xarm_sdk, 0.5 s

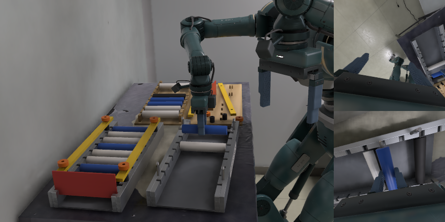R 402 -18 79, -1 0 -100, -41 -91 0, 28. L 355 459 309, -1 0 -100, 35 -93 0, 110. Base. Camera 708 1145 590, -15 -93 -35, -98 19 -6
right.set_servo_cartesian([401.8, -18.1, 79.0, 179.9, 0.4, -24.5])
right.set_gripper_position(219)
left.set_servo_cartesian([355.0, 458.7, 309.1, -179.8, 0.3, 20.8])
left.set_gripper_position(850)
base.move(0.0, 0.0, 0.0)

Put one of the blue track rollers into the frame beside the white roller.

right.set_servo_cartesian([401.0, -19.1, 72.5, 180.1, 0.4, -24.4])
right.set_gripper_position(173)
left.set_servo_cartesian([355.0, 458.5, 309.4, -179.9, 0.3, 20.8])
base.move(-0.2, 0.0, 0.0)
